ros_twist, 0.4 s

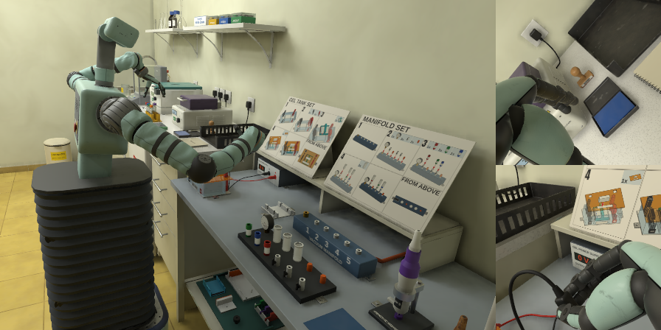R 548 -141 173, -25 70 -66, 95 32 -2, 8, tips 13 28 104, 17 49 105, 4 49 105. L 327 456 336, 0 0 -100, -100 0 0, 81, tips 13 10 103, 18 -89 104, 3 -90 105. Base. Camera -114 -1399 596, 46 83 -32, 88 -47 5

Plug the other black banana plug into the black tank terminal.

right_twist: {linear: {x: -0.036, y: 0.155, z: -0.009}, angular: {x: 0.53, y: 0.20, z: 0.46}}
right_gripper: {position: 0.000}
right_thumb: {thumb_x: 0.000, thumb_y: 0.000, thumb_z: 0.000}
right_index: {index_x: 0.000, index_y: 0.000, index_z: 0.000}
right_middle: {middle_x: 0.000, middle_y: 0.000, middle_z: 0.000}
left_twist: {linear: {x: 0.000, y: 0.000, z: 0.000}, angular: {x: 0.00, y: 0.00, z: 0.00}}
left_gripper: {position: 0.081}
left_thumb: {thumb_x: 0.000, thumb_y: 0.000, thumb_z: 0.000}
left_index: {index_x: 0.000, index_y: 0.000, index_z: 0.000}
left_middle: {middle_x: 0.000, middle_y: 0.000, middle_z: 0.000}
cmd_vel: {linear: {x: 0.000, y: 0.000}, angular: {z: 0.000}}
